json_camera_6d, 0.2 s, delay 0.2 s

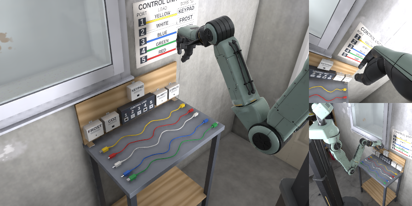R 108 -190 993, -12 53 84, -30 -83 48, 9, tips 20 36 149, 21 76 150, 8 52 89, -14 49 80. Base. Camera 834, -1 -82 -58
{"arm": {"position": [0.108, -0.190, 0.993], "rotation": [-0.947, 0.196, -0.254, -0.299, -0.827, 0.475], "gripper": 0.009, "thumb": [0.020, 0.036, 0.149], "index": [0.021, 0.076, 0.150], "middle": [0.008, 0.052, 0.089], "ring": [-0.014, 0.049, 0.080]}, "base": [0.000, 0.000, 0.000]}

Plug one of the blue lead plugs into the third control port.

{"arm": {"position": [0.108, -0.190, 0.993], "rotation": [-0.947, 0.195, -0.255, -0.299, -0.828, 0.475], "gripper": 0.009, "thumb": [0.020, 0.036, 0.149], "index": [0.021, 0.077, 0.150], "middle": [0.008, 0.052, 0.089], "ring": [-0.013, 0.049, 0.080]}, "base": [0.000, 0.000, 0.191]}
